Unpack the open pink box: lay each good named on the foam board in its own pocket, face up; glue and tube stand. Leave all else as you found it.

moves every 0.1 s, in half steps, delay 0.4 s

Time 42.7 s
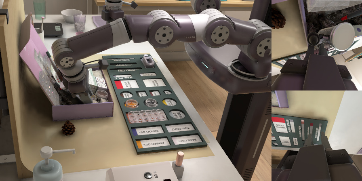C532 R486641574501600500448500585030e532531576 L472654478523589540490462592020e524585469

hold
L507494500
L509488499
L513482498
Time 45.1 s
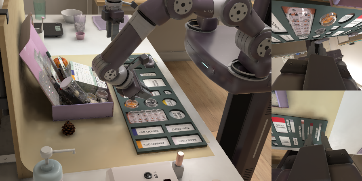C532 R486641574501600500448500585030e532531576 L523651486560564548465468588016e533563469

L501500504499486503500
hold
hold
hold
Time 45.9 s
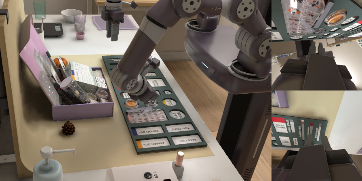C532 R486641574501600500448500585030e532531576 L527654490547562563444466576012e537561466

L488500496508480540500
L485498496507466536504
L482498495506452530500
L479498495502444525500
L480498492498440518500
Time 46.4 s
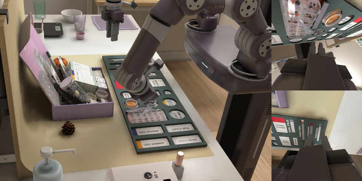C532 R486641574501600500448500585030e532531576 L526654490537567565448457574012e539558465

L481498489493438514500
L483500485486440512500
L482500481480442509504
L484500480474448508500
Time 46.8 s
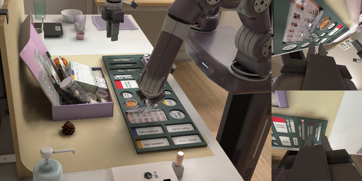C532 R486641574501600500448500585030e532531576 L523654489505569573441443558016e548552459

L488500479470452506500
L490502478468458502500
L492502477469462501504
L492500477471464500500
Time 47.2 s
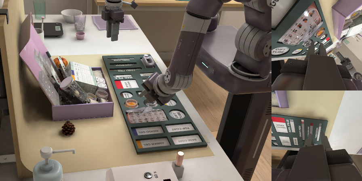C532 R486641574501600500448500585030e532531576 L519654486464573558426440530020e557547462

L492498477473466499500e530494545
L494498477478468496500e516496535
Re503500501 L496498479481470493500e517500529
L497498481485474488500e508500523
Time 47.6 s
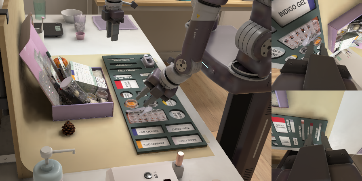C532 R486641574501600500448500585030e532531576 L516655481449581527420443519024e566543473

L500498486489482483500e494494513
Re497500499 L502498492495490489500e474488505
Re500502500 Le461484500
Re502504499 Le456484496
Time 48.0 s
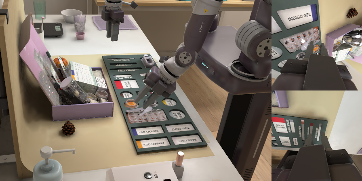C532 R486641574501600500448500585030e532532576 L515655477447585504416447510024e571542481

hold
hold
hold
hold
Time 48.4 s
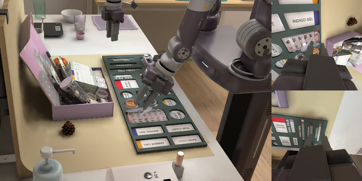C532 R486641574501600500448500585030e532531576 L515655475455589494411455504024e567540482

hold
hold
hold
hold
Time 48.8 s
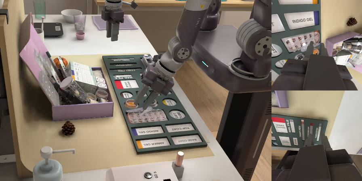C532 R486641574501600500448500585030e532532576 L515655475454589494411455503024e564539482

hold
L502498499494514492506
L502500496484540477500
L503500493482550469500
L504500495488542475500
L505500497492530481500
L504498495491526482500
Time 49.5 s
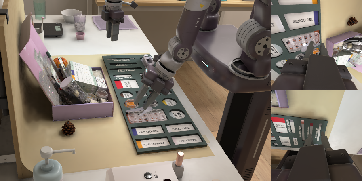C532 R486641574501600500448500585030e532532576 L515655475456590494410457507030e563538482

L502498499493526483500
L501498504499522484500
L503500501500516486500
L507502496498512487500
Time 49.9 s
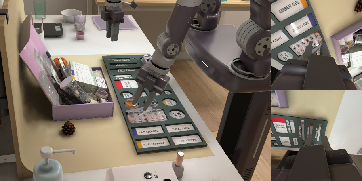C532 R486641574501600500448500585030e532532576 L515655474472596496411475538030e559537480

L507500496497512485500
L506498498500512486500
L503500498502514484500
L503500498502514484500
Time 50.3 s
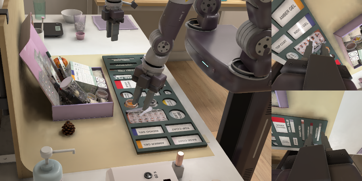C532 R486641574501600500448500585030e532532576 L515655474482598498416486552030e555536480

L502508499501510490500
L504522499499504496500
L503522501
hold
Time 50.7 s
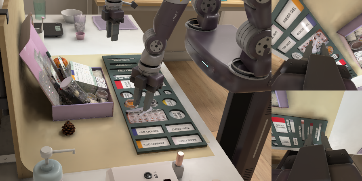C532 R486641574501600500448500585030e532532576 L516656473494600498421496561030e553538479

hold
Re506508501 L505496504500498500504e509502503
L520484523502496499500
L533474543502494499500
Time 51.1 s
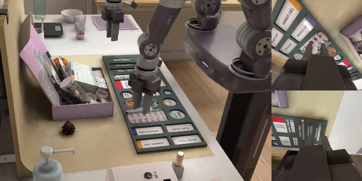C532 R486641574501600500448500585030e532532576 L516659473499600499423500564030e549541479

L536482546501494502500
L530506538502494499500
L516526520502496499500
L506538506
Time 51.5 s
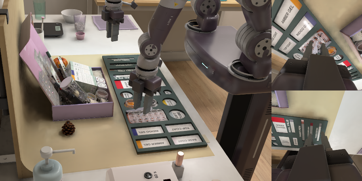C532 R486641574501600500448500585030e533533576 L517659474499600499423500563030e551540480

L503534501
L503526501
L503512501
L502504499
